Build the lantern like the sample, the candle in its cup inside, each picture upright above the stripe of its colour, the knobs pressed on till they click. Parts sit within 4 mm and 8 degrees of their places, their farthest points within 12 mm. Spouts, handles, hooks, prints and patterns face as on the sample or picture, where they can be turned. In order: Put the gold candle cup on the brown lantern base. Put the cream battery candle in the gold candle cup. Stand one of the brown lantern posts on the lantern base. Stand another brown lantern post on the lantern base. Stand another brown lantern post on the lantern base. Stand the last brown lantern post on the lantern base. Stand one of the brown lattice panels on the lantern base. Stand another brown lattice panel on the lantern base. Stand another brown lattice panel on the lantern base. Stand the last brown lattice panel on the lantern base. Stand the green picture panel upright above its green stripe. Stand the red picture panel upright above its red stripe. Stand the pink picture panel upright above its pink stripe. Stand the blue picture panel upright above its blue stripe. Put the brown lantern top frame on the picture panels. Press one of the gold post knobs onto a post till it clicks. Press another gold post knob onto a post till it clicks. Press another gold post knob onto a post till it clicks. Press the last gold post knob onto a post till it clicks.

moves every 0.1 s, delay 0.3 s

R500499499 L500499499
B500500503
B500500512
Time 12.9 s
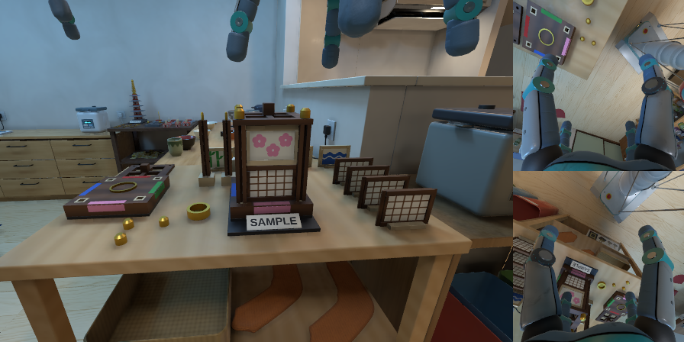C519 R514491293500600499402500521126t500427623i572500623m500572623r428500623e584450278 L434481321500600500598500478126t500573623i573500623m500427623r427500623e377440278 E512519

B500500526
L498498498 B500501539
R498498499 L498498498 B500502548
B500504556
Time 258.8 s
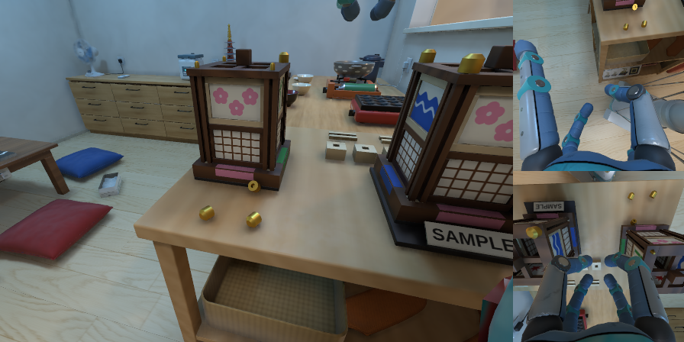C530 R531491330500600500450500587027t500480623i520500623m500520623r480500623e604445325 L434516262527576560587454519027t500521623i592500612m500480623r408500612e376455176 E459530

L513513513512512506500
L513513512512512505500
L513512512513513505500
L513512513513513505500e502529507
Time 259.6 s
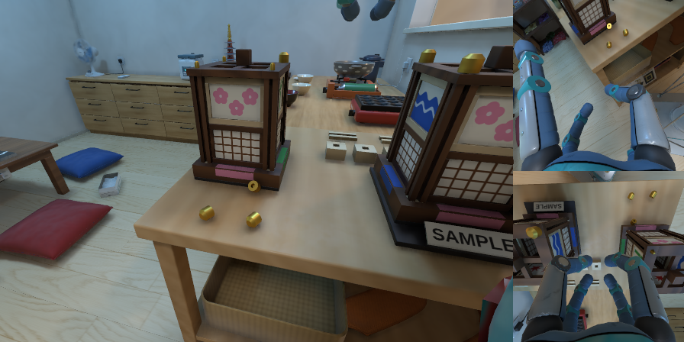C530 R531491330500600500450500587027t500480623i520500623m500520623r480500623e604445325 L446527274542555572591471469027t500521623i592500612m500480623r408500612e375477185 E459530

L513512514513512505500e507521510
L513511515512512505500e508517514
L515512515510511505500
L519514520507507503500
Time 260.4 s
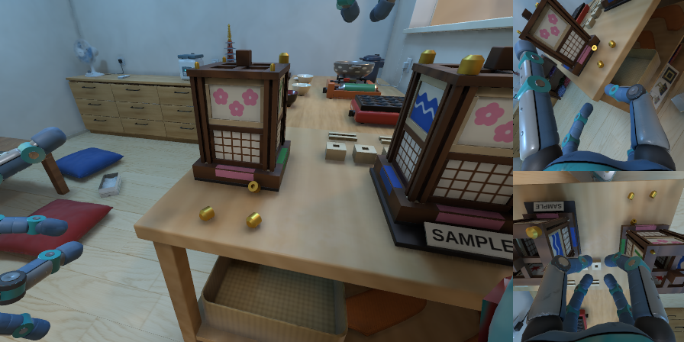C530 R531491330500600500450500587027t500480623i520500623m500520623r480500623e604445325 L459539287560538571576500435027t500521623i592500612m500480623r408500612e382498196 E459530

L525515528
L520512522
L513507514
L506502507
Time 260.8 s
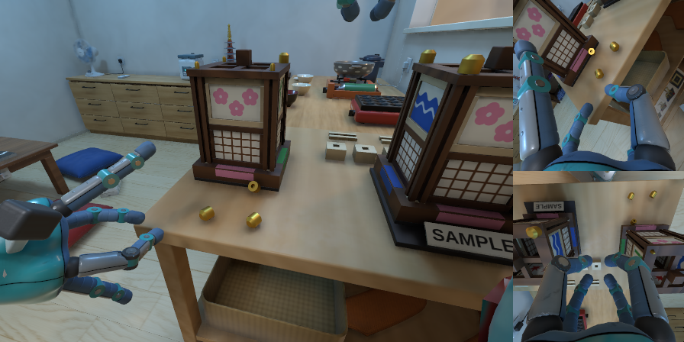C530 R531491330500600500450500587027t500480623i520500623m500520623r480500623e604445325 L470547300560537571576500435027t500521623i592500612m500480623r408500612e393509209 E459530

L502500502
hold
hold
L505500502
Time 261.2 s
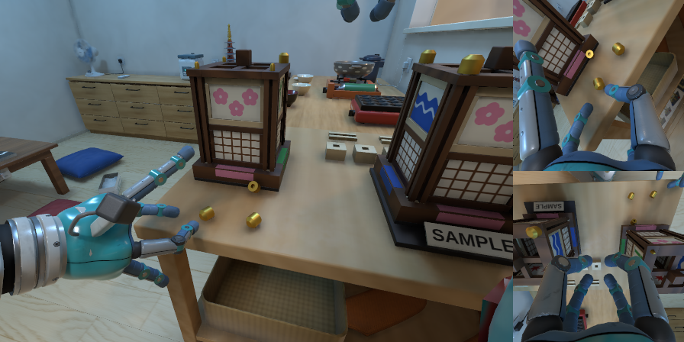C530 R531491330500600500450500587027t500480623i520500623m500520623r480500623e604445325 L476551307560537571576500435027t500521623i592500612m500480623r408500612e399512216 E459530

L510501506500501500500
L513503510
L512505511e514507510
L510504509501500499500
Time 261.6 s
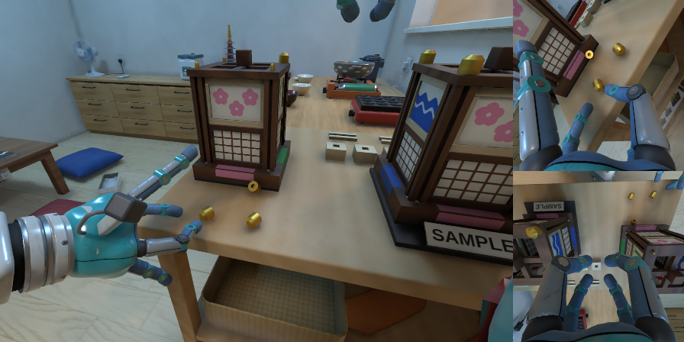C530 R531491330500600500450500587027t500480623i520500623m500520623r480500623e604445325 L478552308560537571576500435027t500521623i592500612m500480623r408500612e400513216 E459530

L506502506
L503500503500500500500
hold
hold
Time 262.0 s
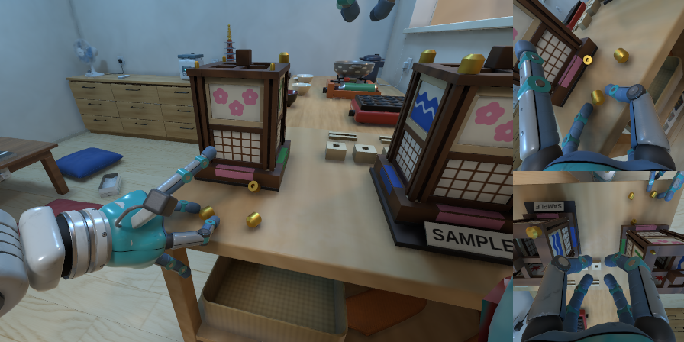C530 R531491330500600500450500587027t500480623i520500623m500520623r480500623e604445325 L482554313561536570576500435027t500521623i592500612m500480623r408500612e405514220 E459530

Lt500496500m500504500
Lt500495500m500505500
Lt500495500m500505500
Lt500495500m500505500
Lt500495500m500505500
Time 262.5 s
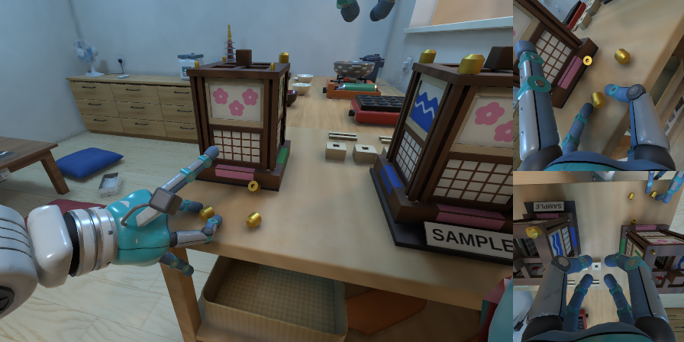C530 R531491330500600500450500587027t500480623i520500623m500520623r480500623e604445325 L483554313561537570576499434026t500520623i592500612m500480623r408500612e406514221 E459530

Lt500495500m500505500
Lt500498499m500504498
Lt500493496i502500498m500512494r497500498
Lt500488493i499500500m500518489r501500500
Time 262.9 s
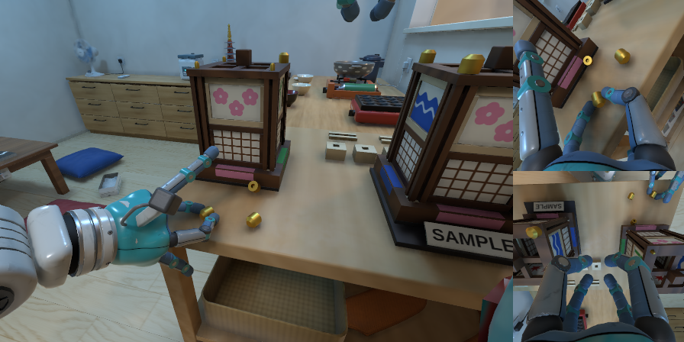C530 R531491330500600500450500587027t500480623i520500623m500520623r480500623e604445325 L483554313561537570576500435015t500514624i592500612m500485624r408500612e406514221 E459530

Lt500486492i497500503m500519488r503500503
Lt500486492i496500503m500520488r505500504
Li497500502m500519489r505500504
Li497500502r506500504
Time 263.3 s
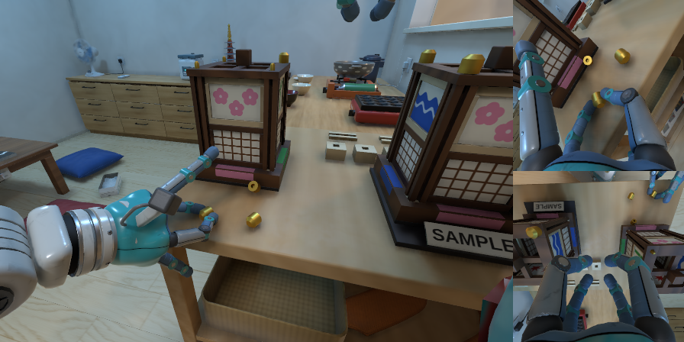C530 R531491330500600500450500587027t500480623i520500623m500520623r480500623e604445325 L483554313561537570576500435012t500513623i591500613m500487623r407500612e406514221 E459530

Li496500502
Li496500503r504500502
Li496500503r505500503
Li496500502r505500503
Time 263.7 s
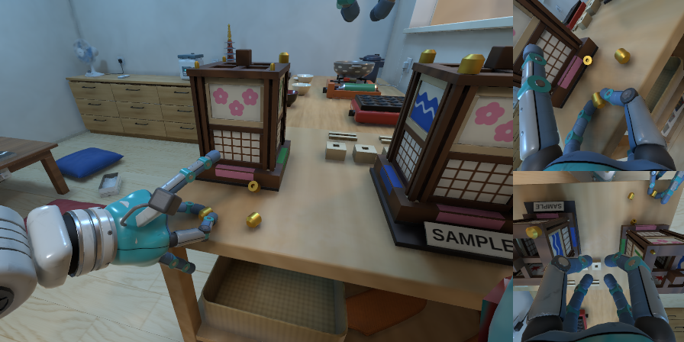C530 R531491330500600500450500587027t500480623i520500623m500520623r480500623e604445325 L483554313561537570576500435011t500512623i587500616m500488622r413500616e406514221 E459530

Li499500500r505500503e501504498
hold
L500498499499500501500i499500501e501503498
L500496499498500502500i496500502e500499500
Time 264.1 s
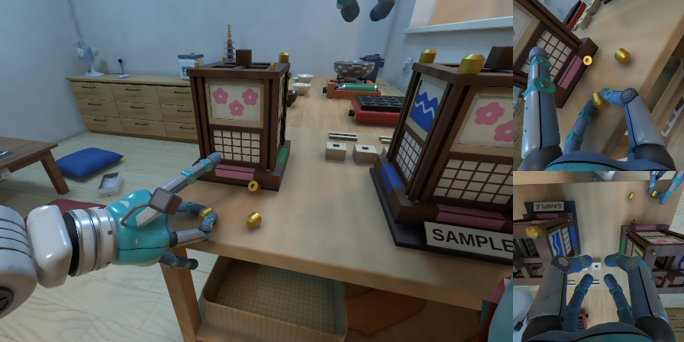C530 R531491330500600500450500587027t500480623i520500623m500520623r480500623e604445325 L483554313561537570576500435011t500512623i582500619m500488622r418500619e406514221 E459530

L500495499495500505500e498492505
L499494500492500508500i500500499e497484511
L497494501489500510500i499500500e497476517
L496495501487500511500i498500501e499470521
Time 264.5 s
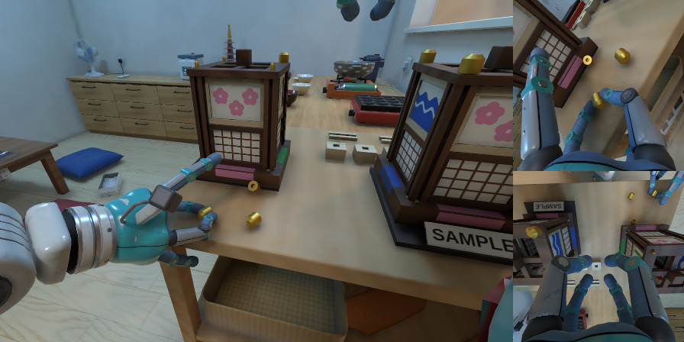C530 R531491330500600500450500587027t500480623i520500623m500520623r480500623e604445325 L483553313560539570576500435011t500512623i581500620m500488622r421500621e406515221 E459530

L495496502486500511500
L493496502486500512500
L492496502486500512500
L492496502486500512500
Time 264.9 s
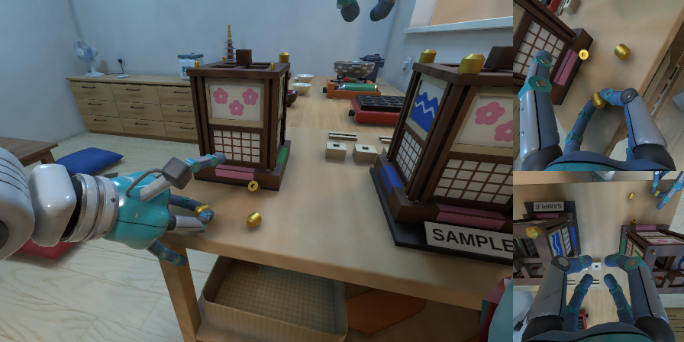C530 R531491330500600500450500587027t500480623i520500623m500520623r480500623e604445325 L481552313554557562576500435011t500512623i578500621m500488622r422500621e405506227 E459530

L492497501486500512500
L493497502486500512500
L493497502487500512500
L493497502487500512500
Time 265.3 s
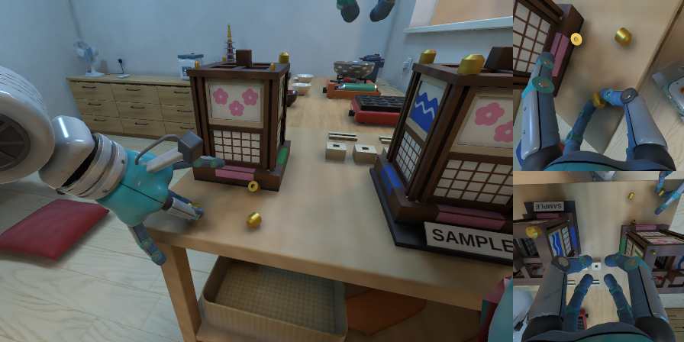C530 R531491330500600500450500587027t500480623i520500623m500520623r480500623e604445325 L478552314542577548576500435011t500512623i576500622m500488622r422500621e408492237 E459530

L494498502486500512500
L496499502486500512500
L498499501488500511500
L499499501490500510500
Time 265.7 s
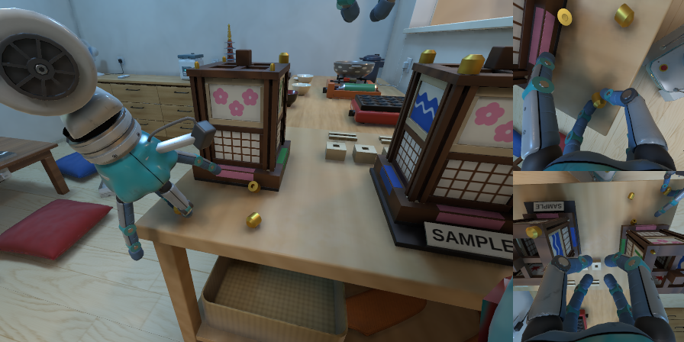C530 R531491330500600500450500587027t500480623i520500623m500520623r480500623e604445325 L474552315526592530576500435011t500512623i576500622m500488622r422500621e416484244 E459530

L499499501492500507500m500518490
L500499500495500504500
L500498499498500502500
L500498500
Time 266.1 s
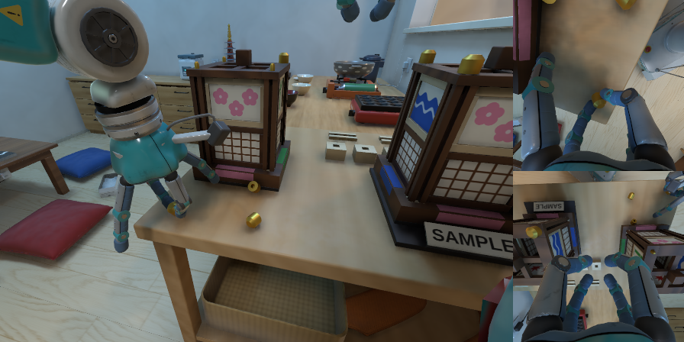C530 R531491330500600500450500587027t500480623i520500623m500520623r480500623e604445325 L472553315510599512575500434011t500512623i576500622m500488622r422500621e428480250 E459530

hold
hold
L501500499
L501502499
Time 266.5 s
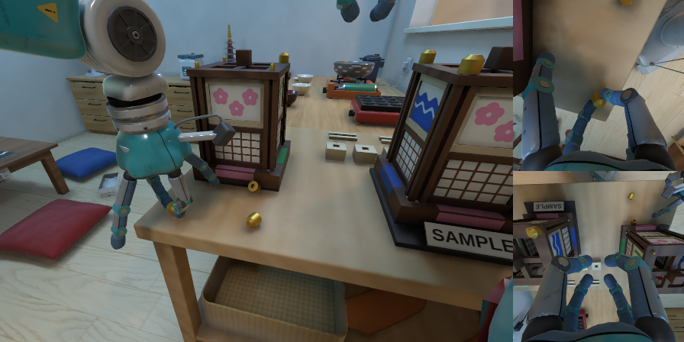C530 R531491330500600500450500587027t500480623i520500623m500520623r480500623e604445325 L472553315506600507575500434011t500512623i576500622m500487623r422500621e432480251 E459530

L500503500e501507500
L500503500t500490495m500514493
Lt500496498m500505498
Lt500501500m500499500
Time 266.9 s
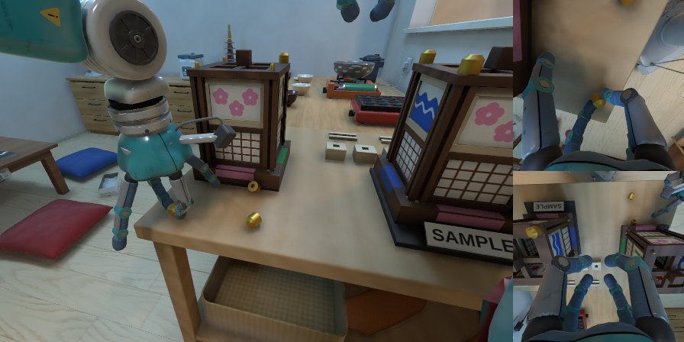C530 R531491330500600500450500587027t500480623i520500623m500520623r480500623e604445325 L472553315506600508575500434011t500512623i576500622m500487623r422500621e432481251 E459530

Lt500502500m500498500
Lt500503500m500497500
Lt500504500m500496500
Lt500506500i510500495m500494500r491500495
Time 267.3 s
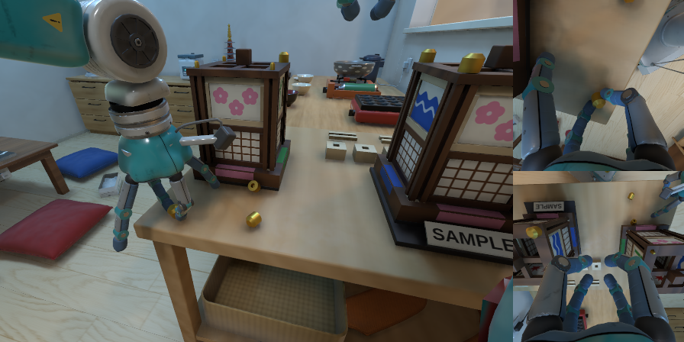C530 R531491330500600500450500587027t500480623i520500623m500520623r480500623e604445325 L472554315506600508575500434014t500513623i576500622m500486623r422500621e432482251 E459530

Li512500493r489500493
Li511500493m500497500
Li511500491r490500492
L500498499i511500491r491500492
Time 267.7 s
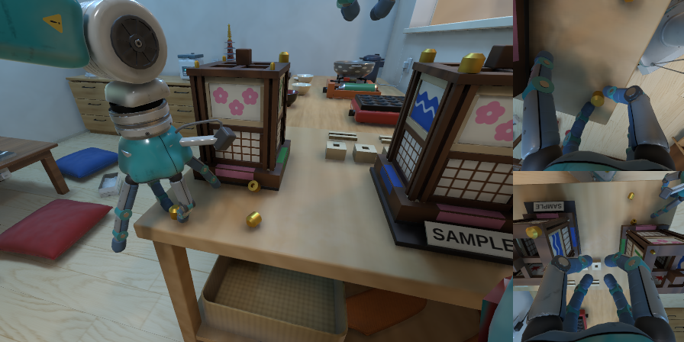C530 R531491330500600500450500587027t500480623i520500623m500520623r480500623e604445325 L472554315506600508575500434023t500518623i581500620m500481623r418500619e432482251 E459530

L500493499
L500487500
L500485499503499498500
L501486497506499495500
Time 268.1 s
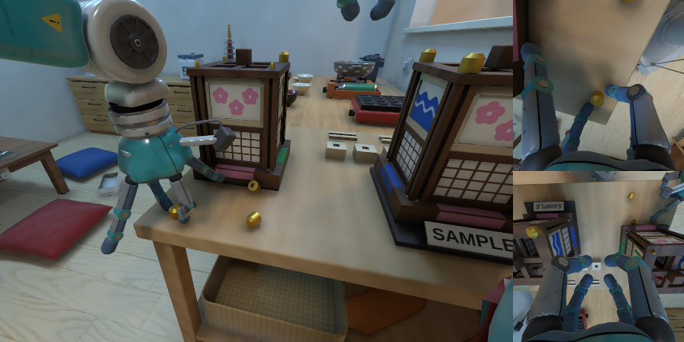C530 R531491330500600500450500587027t500480623i520500623m500520623r480500623e604445325 L472554315506600508575500434027t500520623i591500613m500480623r409500613e432482251 E459530

L501488496510500492500i503500497
L503491494512500490500i503500497
L507495492513500489500
L510498492514500488500i502500498
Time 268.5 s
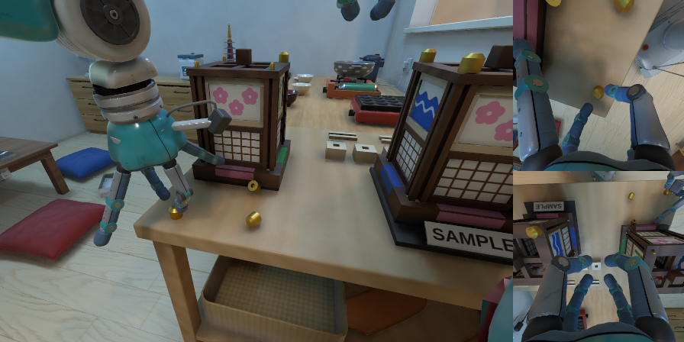C530 R531491330500600500450500587027t500480623i520500623m500520623r480500623e604445325 L472548315511598514576501435027t500520623i594500610m500480623r408500612e427479250 E459530

L512500491514500488500
L513502490514499488500
L513503490514499489500
L513503491514500489500i502500498
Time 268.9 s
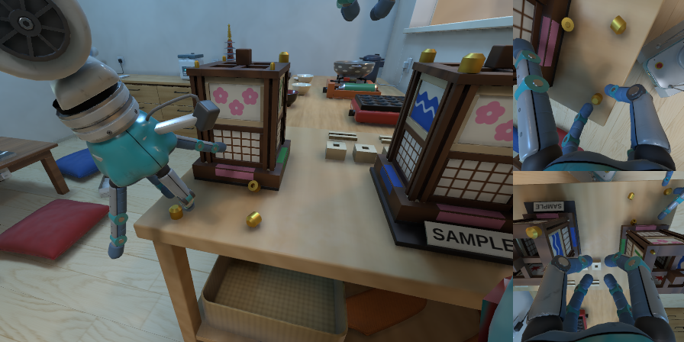C530 R531491330500600500450500587027t500480623i520500623m500520623r480500623e604445325 L476546312527590533576501435027t500520623i594500611m500480623r408500612e414481243 E459530

L514502491514500488500
L514502491513500488500
L514503491513500489500i502500498
L514503491514500489500
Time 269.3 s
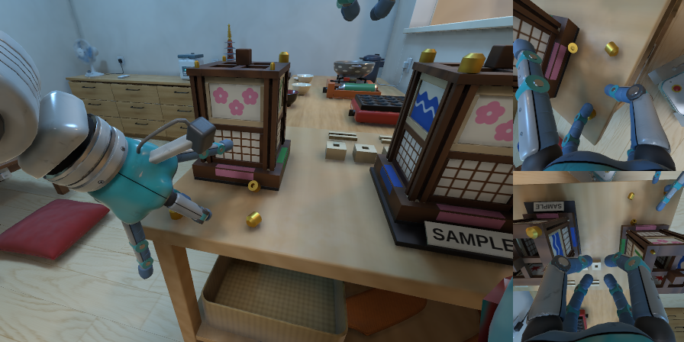C530 R531491330500600500450500587027t500480623i520500623m500520623r480500623e604445325 L482547308542575551577501436027t500520623i593500611m500480623r408500612e406489236 E459530

L515503491514500488500
L514503491514500489500i502500498e512551467
L513503493512500491500e516547468
L511504497509500493500i502500498e518536475
